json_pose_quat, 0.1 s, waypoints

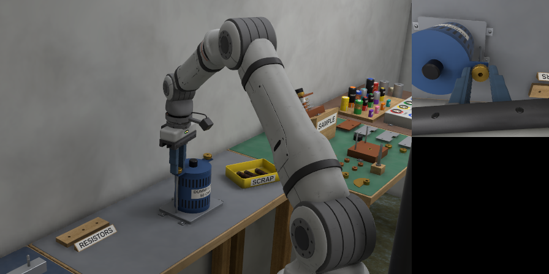R 567 -397 951, 0 0 -100, 4 100 0, 24. Camera -109 852 1603, 40 -84 -37, -90 -44 4
{"arm": {"position": [0.567, -0.397, 0.951], "rotation": [0.002, 0.022, 1.000, 0.000], "gripper": 0.024}}

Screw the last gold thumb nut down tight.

{"arm": {"rotation": [0.001, 0.042, 0.999, 0.000], "gripper": 0.000}}
